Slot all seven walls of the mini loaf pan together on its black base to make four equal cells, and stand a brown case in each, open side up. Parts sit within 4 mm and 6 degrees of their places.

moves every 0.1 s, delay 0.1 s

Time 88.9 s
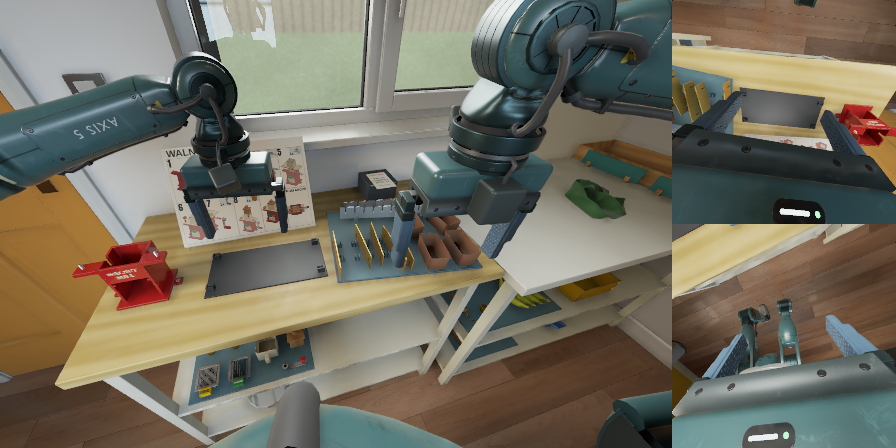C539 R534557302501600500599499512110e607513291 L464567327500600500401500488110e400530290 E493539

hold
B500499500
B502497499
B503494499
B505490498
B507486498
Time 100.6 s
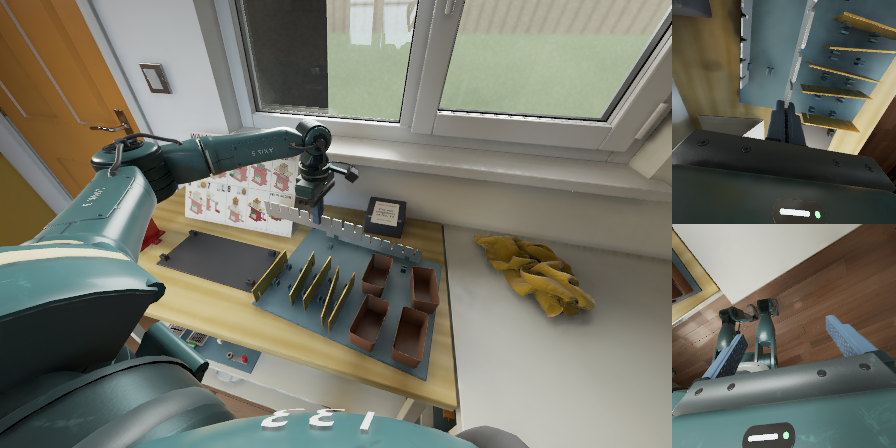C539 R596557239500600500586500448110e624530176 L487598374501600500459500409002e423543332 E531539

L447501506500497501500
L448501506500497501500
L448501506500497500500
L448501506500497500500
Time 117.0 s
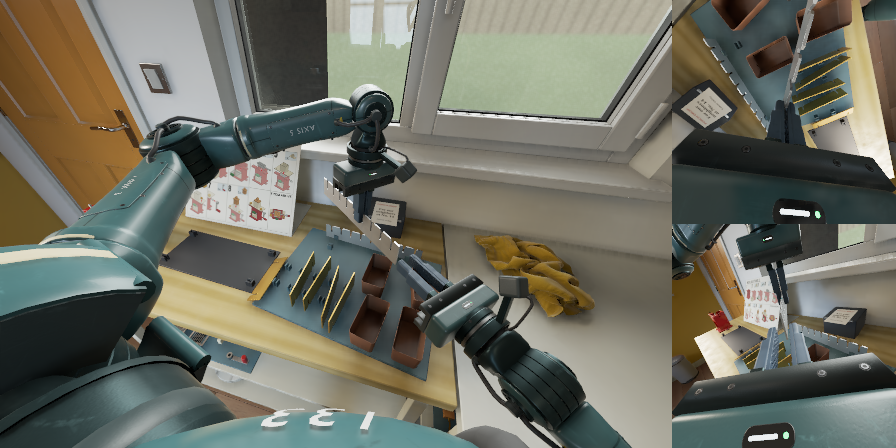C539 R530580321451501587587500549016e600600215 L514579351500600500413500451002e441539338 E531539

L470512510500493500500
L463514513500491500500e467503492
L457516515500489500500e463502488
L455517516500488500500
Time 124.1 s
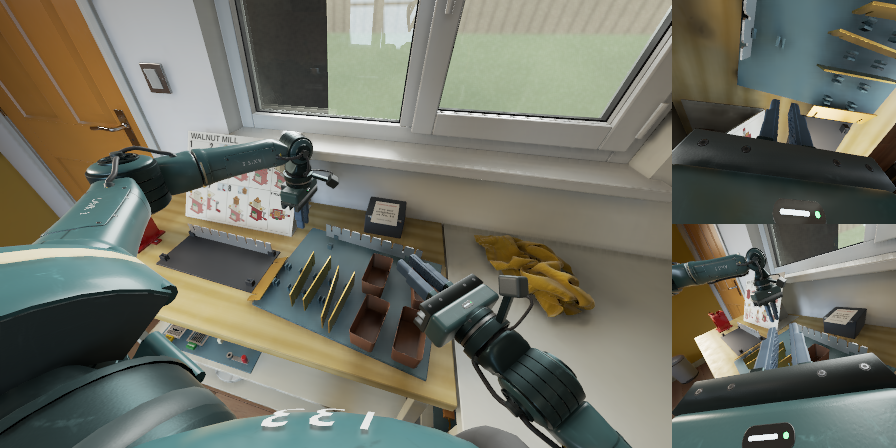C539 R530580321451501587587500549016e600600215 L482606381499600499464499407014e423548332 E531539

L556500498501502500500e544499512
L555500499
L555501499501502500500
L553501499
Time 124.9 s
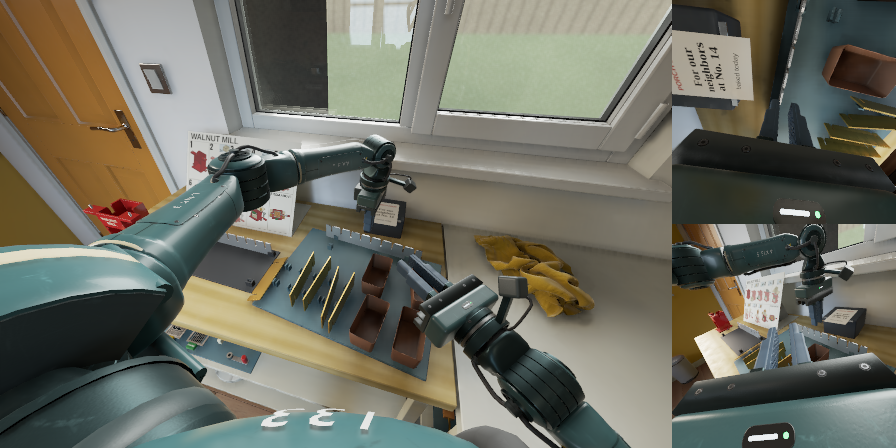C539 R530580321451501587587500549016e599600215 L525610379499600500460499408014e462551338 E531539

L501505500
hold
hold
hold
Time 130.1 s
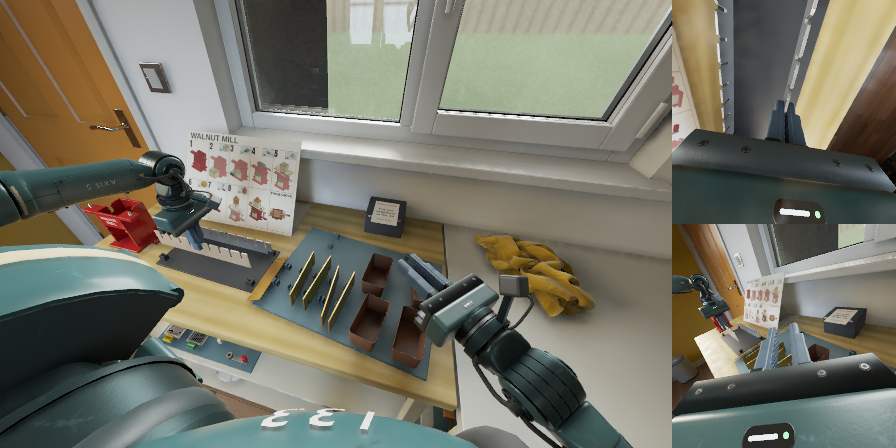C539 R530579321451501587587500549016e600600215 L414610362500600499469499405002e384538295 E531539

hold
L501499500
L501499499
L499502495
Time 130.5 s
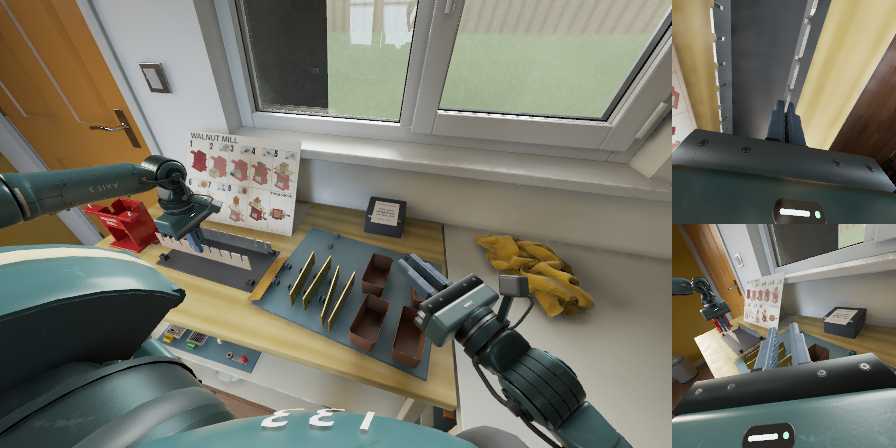C539 R530579321451501587587500549016e600600215 L414611362500600499469499405002e384539295 E531539

L496505491
L496508492500499500500
L498511496
L499512498500500499500
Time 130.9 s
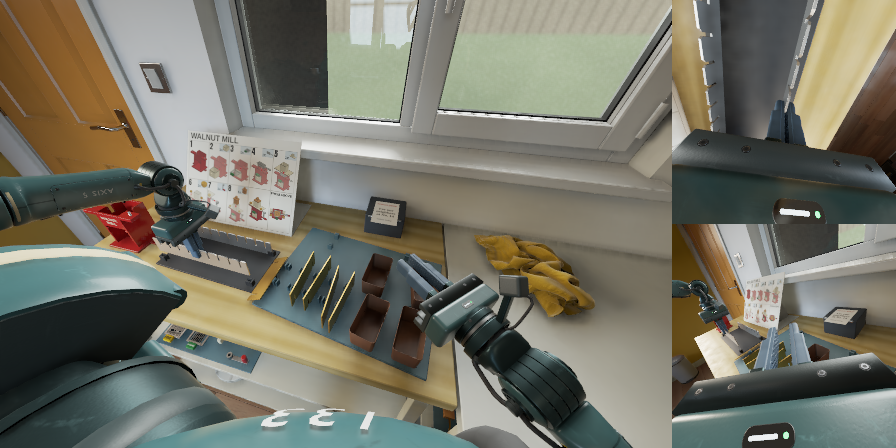C539 R530579321451501587587500549016e600600215 L413614359500600500470500405002e383538293 E531539

L499511500500500498500
L498508500500500498500
L498505501499500497500
L498503501
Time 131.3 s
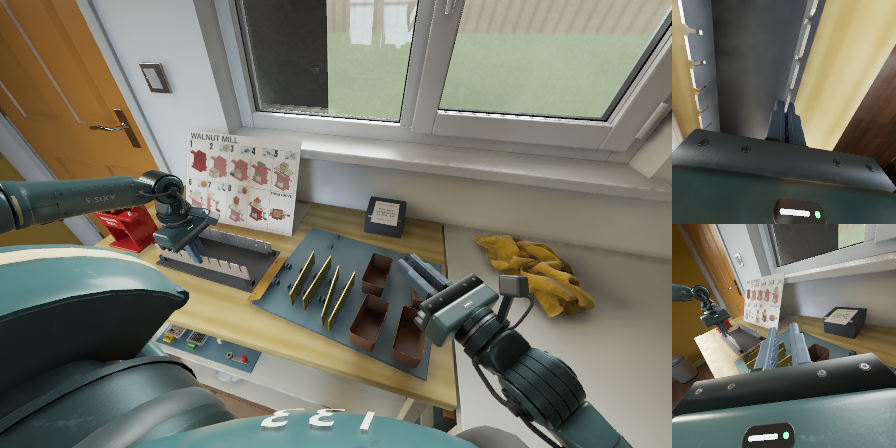C539 R530579321451501587587500549016e600600215 L412618359503600499469500405002e383538293 E531539

L498503501
L500506500501500502500
L501509499502500504500
L501508500501500503500
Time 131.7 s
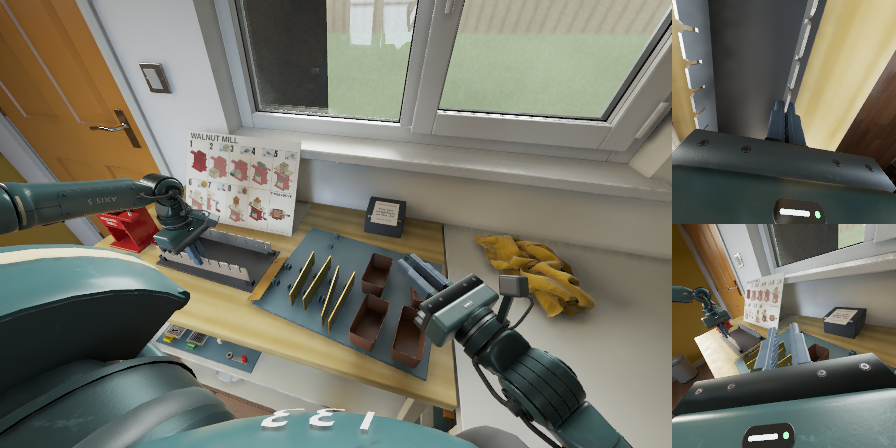C539 R530579321451501587587500549016e600600215 L412621359502600499469500405002e383538294 E531539

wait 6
L500501500
hold
hold
L500501500500500500512
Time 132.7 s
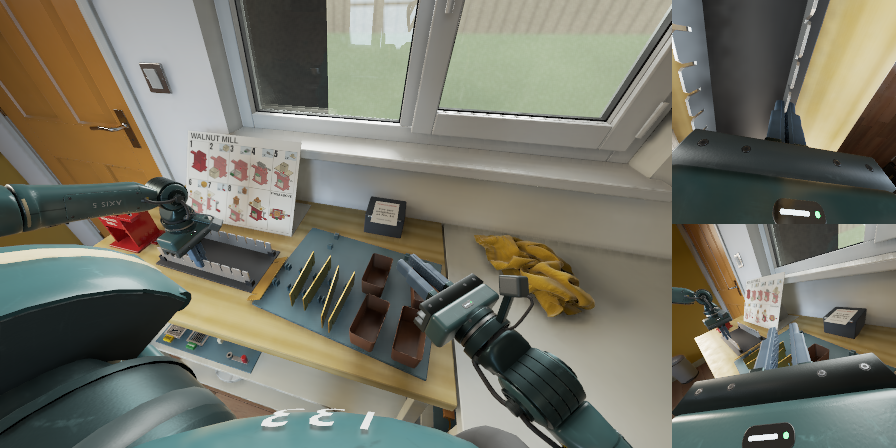C539 R530579321451501587587500549016e600600215 L412622359500600500469500405002e384538295 E531539

hold
hold
L500500500
hold
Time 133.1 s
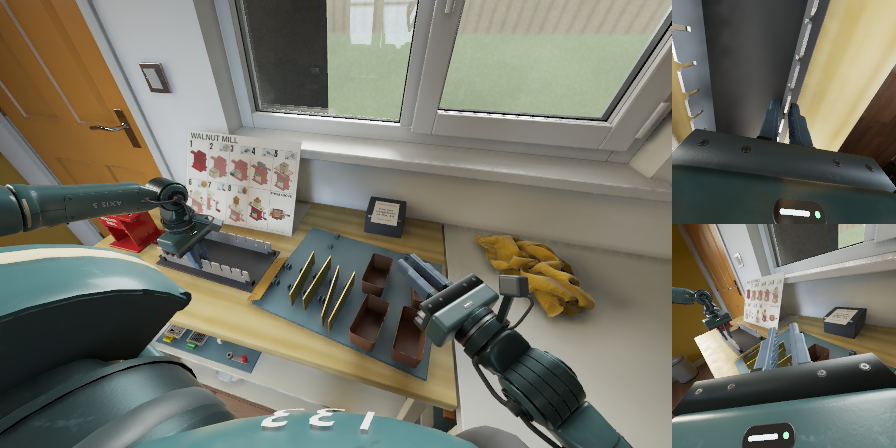C539 R530579321451501587587500549016e600600215 L412622359500600500469500405014e384538295 E531539

hold
L500490500
L501478500
L504467500500497499500
L508463500501493499510
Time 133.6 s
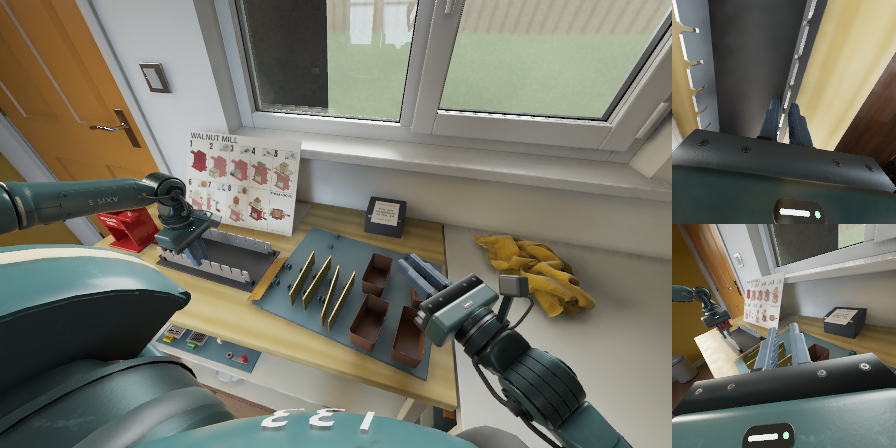C539 R530579321451501587587500549016e600600215 L412618359500600500469500405014e383538294 E531539

L515474499502488500500
L520488499503483500500
L523497499503482499500
L523499499504482499500e501504504
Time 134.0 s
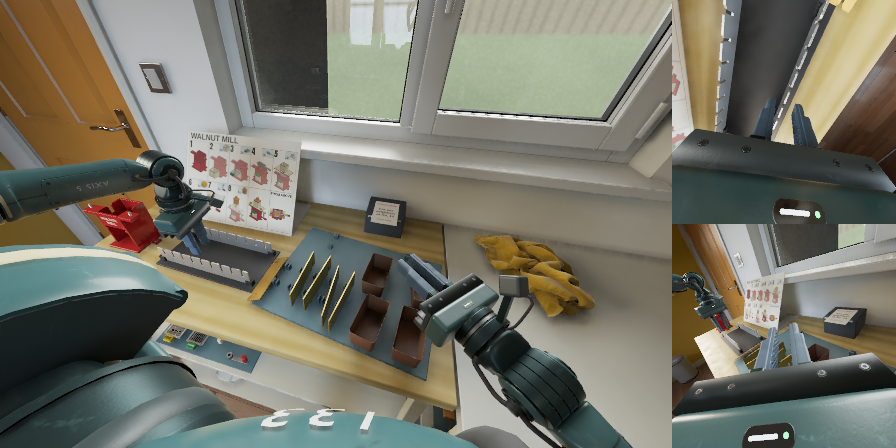C539 R530579321451501587587500549016e600600215 L418607359500600503486503401024e382537292 E531539

L522500499504481500500e501506505
L522500499503481501500e503503507
L522500498503481501500
L522500498503481501500
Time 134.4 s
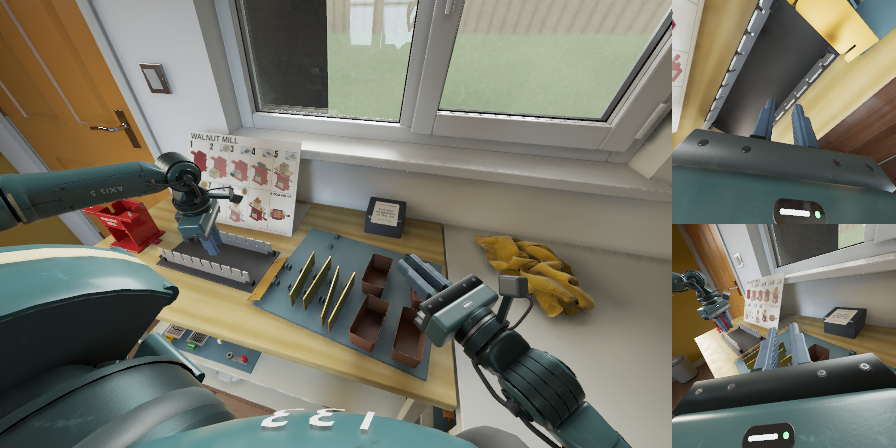C539 R530580321451501587587500549016e600600215 L428607358499600508513509401024e383539294 E531539

L522500498503482500500
L522500498503482501500
L522500498503481502500
L522500498503481502500
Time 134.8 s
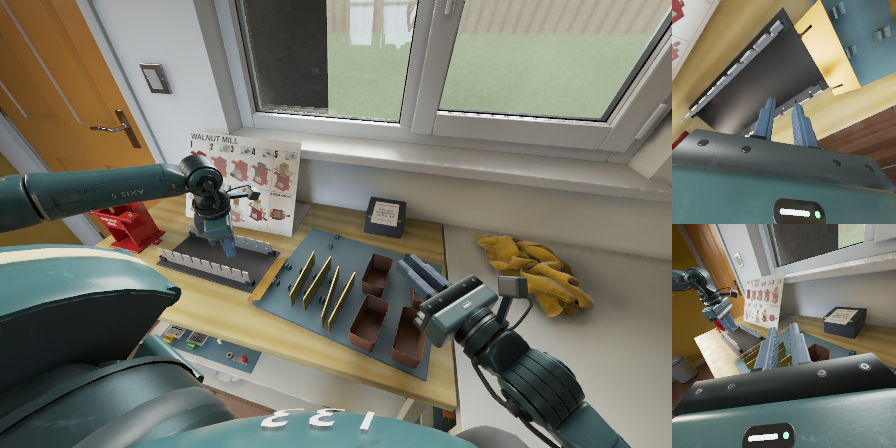C539 R530580321451501587587500549016e600600215 L437607357494599512540514409024e386540299 E531539

L521500498503481502500
L521500498503481502500
L521500498503482502500
L521500498502482502500
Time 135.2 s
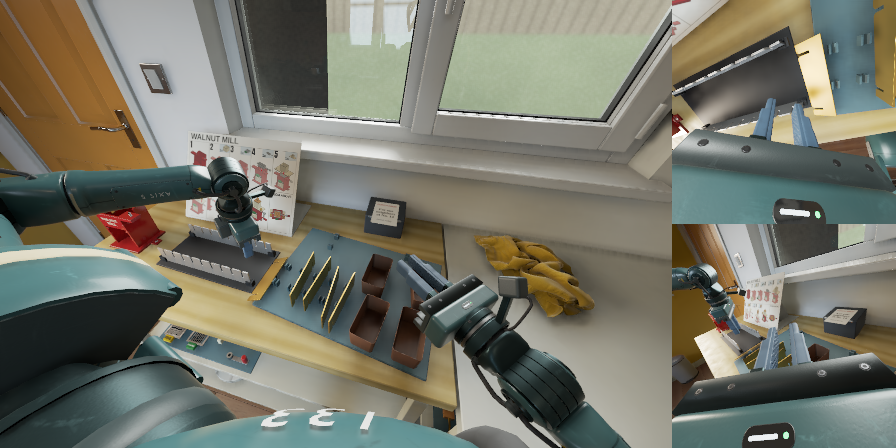C539 R530580321451501587587500549016e600600215 L446607356487598514563519425024e391542307 E531539

L521500497502481502500
L521500497502481503500
L521500497502481503500
L521502498502482503500
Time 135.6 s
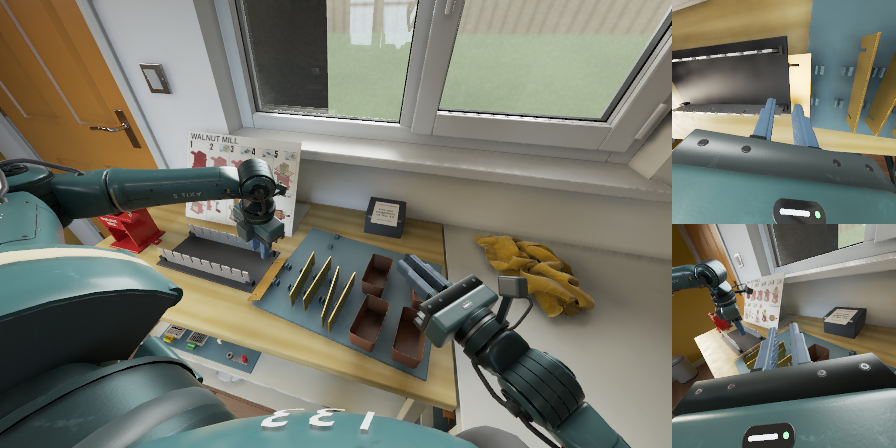C539 R530580321451501587587500549016e600600215 L456607355480597513580524445024e398544316 E531539

L519511498501483503500
L517519497501485503500
L510523498500491502500
L503521499e506504504
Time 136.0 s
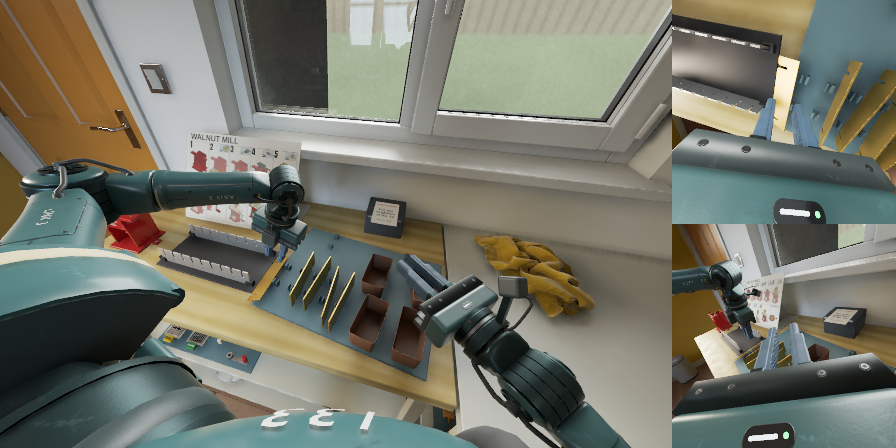C539 R530580321451501587587500549016e600600215 L464611354473596509590529468024e408548324 E531539

L499513500e501499501
Le500499500
hold
hold
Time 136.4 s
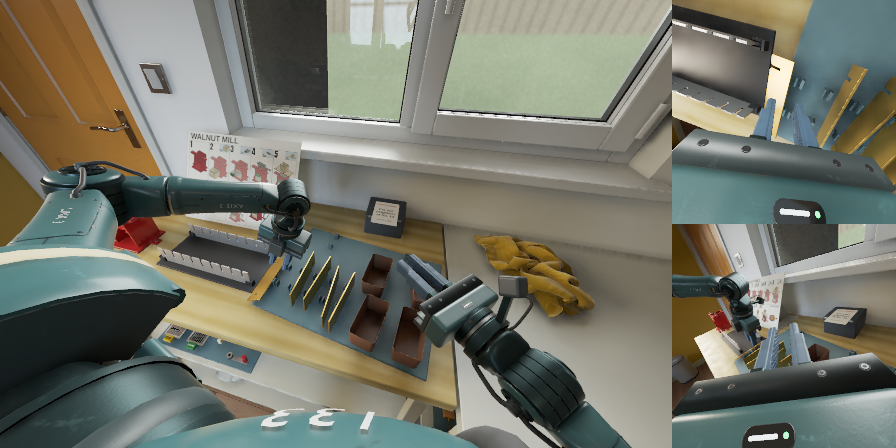C539 R530580321451501587587500549016e600600215 L465617354472596508591529470024e410549325 E531539

L497505500501500500500
L494510500
L492513500501500499500
L492513501
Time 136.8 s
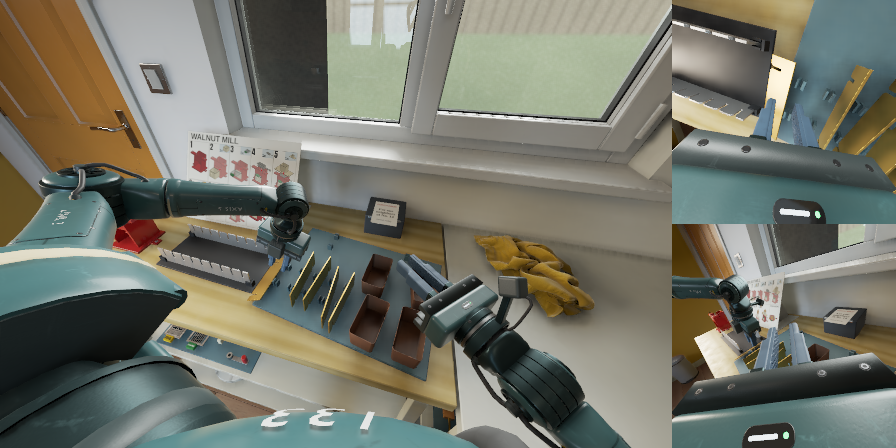C539 R530580321451501587587500549016e600600215 L464619354472596509591529470024e409550324 E531539

L494511501
L496510501
L497509501
L498507501
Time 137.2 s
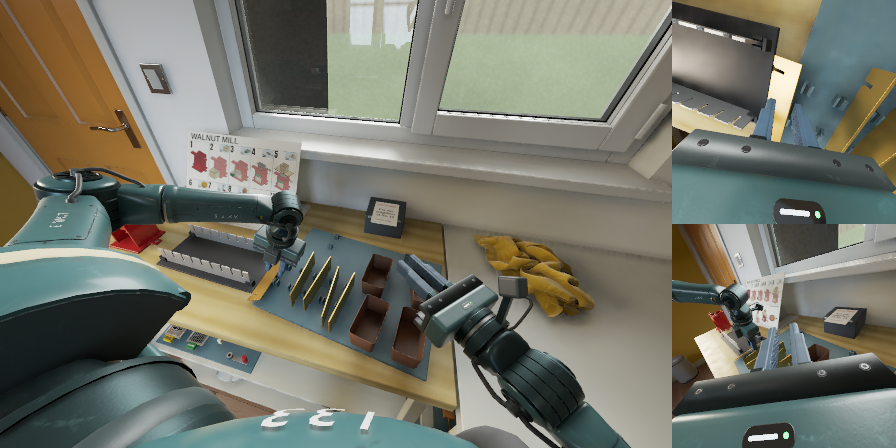C539 R530580321451501587587500549016e600600215 L461624354473596510591529471024e408550323 E531539

L497502501
L495498501
L494494501
L493494502
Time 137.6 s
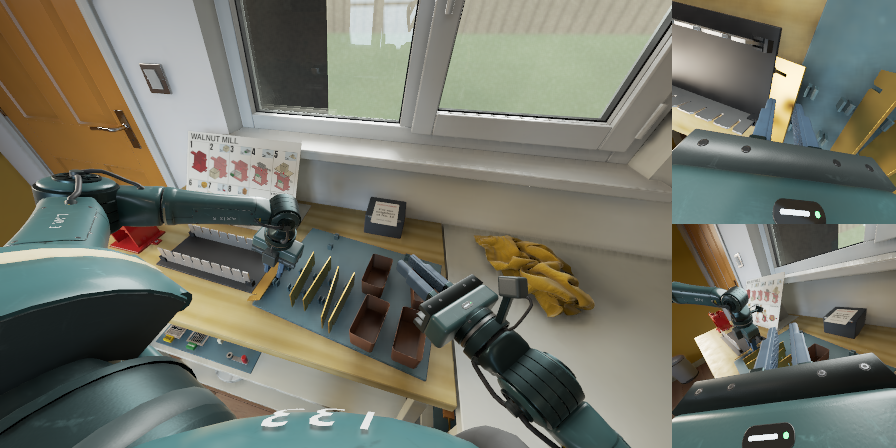C539 R530580321451501587587500549016e600600215 L460625355473596510591529470024e407551322 E531539

L493495503
L493496503
L493500502
L493503502
